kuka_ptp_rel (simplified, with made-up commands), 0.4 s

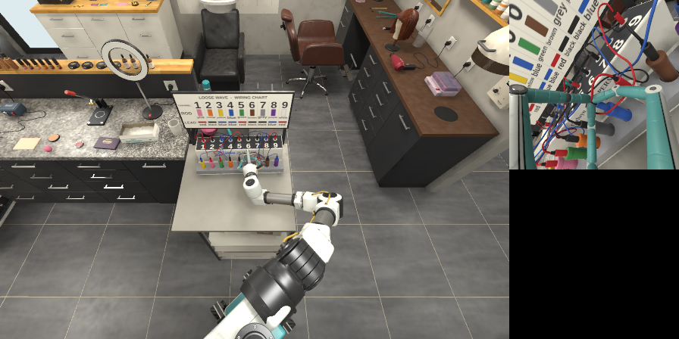R joints 11 58 -45 97 -28 -62 -78, 618 -528 1011, 76 -55 -34, -31 14 -94, 5, tips 0 -12 167, 7 -2 166, -7 -2 166. Torso joints 533. Base. Head -42 57. Camera 18 -50 2044, 40 -35 -84, -66 -75 0

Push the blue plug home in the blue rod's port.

PTP_REL {A1 0.01, A2 0.00, A3 0.01, A4 -0.04, A5 0.01, A6 0.05, A7 0.01}
GRIP(0.0)
